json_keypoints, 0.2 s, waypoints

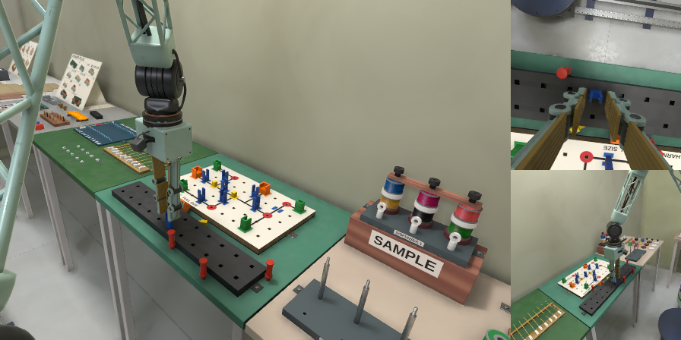R 500 380 61, 1 0 -100, 0 100 0, 34. Base. Camera 103 -249 530, 69 58 -43, 67 -74 7
{"arm": {"points": [499.2, 379.9, 180.8, 500.0, 352.8, 60.8, 500.1, 407.2, 60.8]}, "base": [0.0, 0.0, 0.000]}

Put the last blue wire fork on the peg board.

{"arm": {"points": [500.6, 380.6, 172.3, 500.5, 353.0, 52.4, 500.5, 407.3, 52.3]}, "base": [0.1, -0.2, 0.000]}
